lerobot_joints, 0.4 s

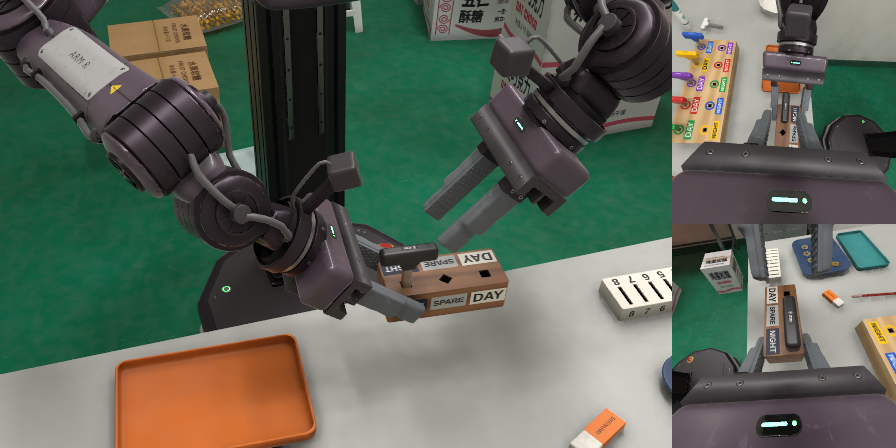R joints 70 38 -62 65 -69 24 33, 628 -116 103, 12 78 -62, 99 -15 0, 50. L joints 108 4 -127 50 -18 61 81, 645 -85 194, -10 -66 -74, -99 14 0, 36. Torso joints 653. Camera 1106 -354 633, -72 26 -64, 34 94 0
{"right_j1.pos": 69.7, "right_j2.pos": 38.3, "right_j3.pos": -62.4, "right_j4.pos": 64.5, "right_j5.pos": -69.1, "right_j6.pos": 23.9, "right_j7.pos": 32.7, "right_grip.pos": 45, "left_j1.pos": 108.5, "left_j2.pos": 4.0, "left_j3.pos": -127.3, "left_j4.pos": 49.8, "left_j5.pos": -17.6, "left_j6.pos": 60.9, "left_j7.pos": 81.5, "left_grip.pos": 33, "t1.pos": 653.1}

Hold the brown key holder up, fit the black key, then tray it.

{"right_j1.pos": 69.5, "right_j2.pos": 38.5, "right_j3.pos": -62.1, "right_j4.pos": 65.2, "right_j5.pos": -69.0, "right_j6.pos": 23.7, "right_j7.pos": 33.1, "right_grip.pos": 30, "left_j1.pos": 108.5, "left_j2.pos": 4.1, "left_j3.pos": -127.3, "left_j4.pos": 50.0, "left_j5.pos": -17.6, "left_j6.pos": 60.8, "left_j7.pos": 81.5, "left_grip.pos": 33, "t1.pos": 653.1}
